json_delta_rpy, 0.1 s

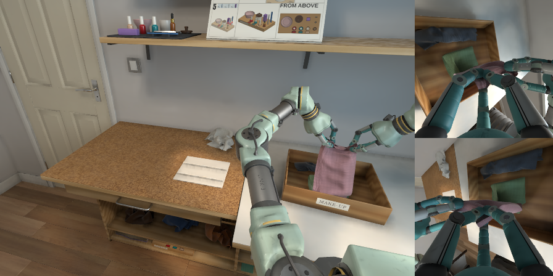R 643 -45 237, 36 53 -77, -56 -54 -63, 0, tips 0 -8 147, 7 1 149, -8 5 149. L 662 36 237, 20 -64 -74, 21 -71 67, 0, tips 0 5 148, 7 -3 149, -9 -8 149. Base. Camera -204 306 666, 85 22 -47, 25 -97 1

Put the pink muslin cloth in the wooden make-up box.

{"right": {"position": {"x": 8.4, "y": -1.5, "z": -5.4}, "rotation": {"roll": -0.3, "pitch": -1.0, "yaw": 0.1}, "grip": 0.05}, "left": {"position": {"x": 7.4, "y": 0.1, "z": -5.4}, "rotation": {"roll": -0.1, "pitch": -0.5, "yaw": 0.5}, "grip": 0.05}}
